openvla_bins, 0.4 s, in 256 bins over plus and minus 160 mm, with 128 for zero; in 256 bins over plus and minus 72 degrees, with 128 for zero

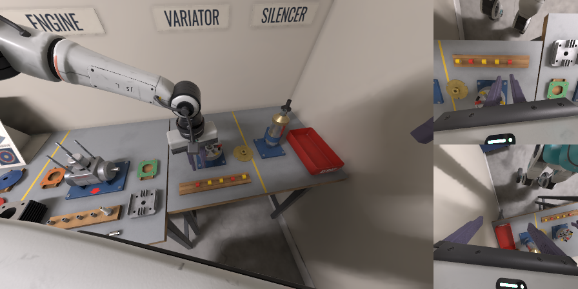R 400 -7 221, 0 65 76, -98 -15 13, 128. L -64 72 506, 0 65 76, -94 26 -21, 23. Base. Head 11 49. Camera 1336, 0 -65 -76

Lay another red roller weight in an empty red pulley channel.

128 128 128 128 128 128 255 123 160 130 129 137 138 46 128 128 128 128 128
